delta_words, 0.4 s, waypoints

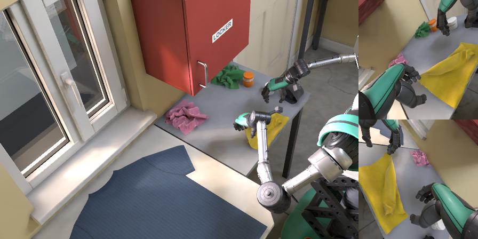R 331 1305 1288, 2 100 0, -98 2 20, 46, tips 15 17 124, 21 77 125, 4 77 125, -13 78 121, -28 80 110. L 186 1305 1106, 1 100 0, 43 -1 -90, 44, tips 15 -18 124, 21 -76 125, 4 -76 125, -12 -77 122, -28 -79 110. Base. Camera 2169, -7 73 68, 100 9 0

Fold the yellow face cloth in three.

R left 4 up 5 away 5 tipleft 1 open 4t501498500i500502500m500502500r500502500l500502500 L left 7 up 6 away 3 cw 1 tipleft 1 open 6t500503500i500497500m500497500r499497500l500496500 B500500500
